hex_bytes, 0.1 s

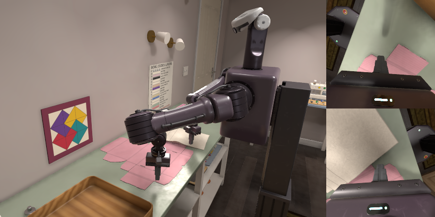R 204 648 1261, 0 100 0, 59 0 -81, 0. L -2 648 888, 0 100 0, -100 0 6, 0. Base. Camera 1517, 1 32 95, 100 -4 0

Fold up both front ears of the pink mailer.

7FD7FC8C37F88167E5FCA8107FE8CE800800800FEE800800800
